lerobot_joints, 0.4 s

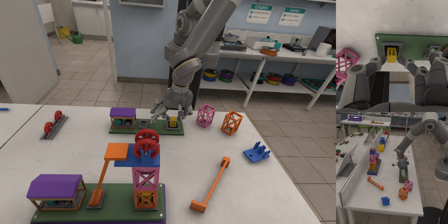R joints -48 47 -44 120 25 54 34, 446 53 69, -23 -10 -97, 32 -95 2, 29, tips 0 -28 175, 30 95 176, 0 25 178, -30 95 176. Torso joints 785. Camera 1021 162 521, -79 -19 -59, -29 95 8
{"j1.pos": -47.8, "j2.pos": 46.6, "j3.pos": -44.1, "j4.pos": 119.9, "j5.pos": 24.8, "j6.pos": 53.8, "j7.pos": 34.2, "grip.pos": 19, "thumb_x.pos": 0.0, "thumb_y.pos": -27.9, "thumb_z.pos": 175.3, "index_x.pos": 30.3, "index_y.pos": 95.2, "index_z.pos": 175.7, "middle_x.pos": 0.0, "middle_y.pos": 24.8, "middle_z.pos": 178.2, "ring_x.pos": -30.3, "ring_y.pos": 95.0, "ring_z.pos": 176.2, "t1.pos": 785.0}

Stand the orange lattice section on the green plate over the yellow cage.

{"j1.pos": -57.6, "j2.pos": 36.1, "j3.pos": -49.3, "j4.pos": 123.2, "j5.pos": 16.3, "j6.pos": 56.6, "j7.pos": 36.7, "grip.pos": 44, "thumb_x.pos": 0.0, "thumb_y.pos": -47.0, "thumb_z.pos": 176.3, "index_x.pos": 30.3, "index_y.pos": 122.5, "index_z.pos": 158.8, "middle_x.pos": 0.0, "middle_y.pos": 44.8, "middle_z.pos": 178.2, "ring_x.pos": -30.3, "ring_y.pos": 122.7, "ring_z.pos": 158.5, "t1.pos": 785.0}
